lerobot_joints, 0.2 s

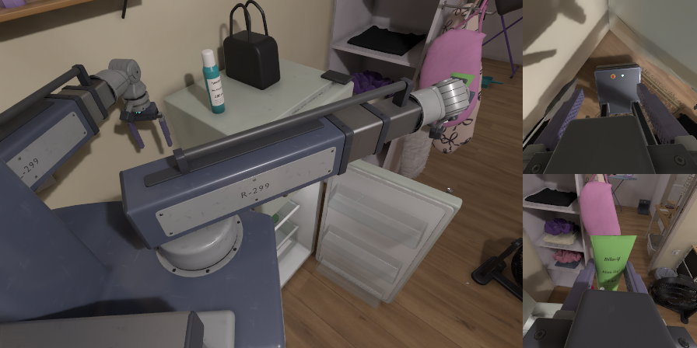R joints 67 59 61 47 -35 -52, 417 -794 1356, 70 -60 -39, -65 -76 0, 41. L joints -14 29 29 0 -90 14, 494 56 1210, 0 0 -100, 0 -100 0, 80. Torso joints 959. Camera -216 -291 1739, 71 1 -70, -4 -100 -6
{"right_j1.pos": 67.4, "right_j2.pos": 59.3, "right_j3.pos": 61.1, "right_j4.pos": 47.1, "right_j5.pos": -34.5, "right_j6.pos": -52.4, "right_grip.pos": 51, "left_j1.pos": -14.3, "left_j2.pos": 29.2, "left_j3.pos": 29.2, "left_j4.pos": 0.0, "left_j5.pos": -90.0, "left_j6.pos": 14.3, "left_grip.pos": 100, "t1.pos": 959.2}

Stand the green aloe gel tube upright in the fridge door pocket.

{"right_j1.pos": 67.4, "right_j2.pos": 59.2, "right_j3.pos": 61.1, "right_j4.pos": 47.3, "right_j5.pos": -34.5, "right_j6.pos": -52.6, "right_grip.pos": 45, "left_j1.pos": -14.4, "left_j2.pos": 29.5, "left_j3.pos": 29.5, "left_j4.pos": 0.0, "left_j5.pos": -90.0, "left_j6.pos": 14.4, "left_grip.pos": 100, "t1.pos": 957.8}
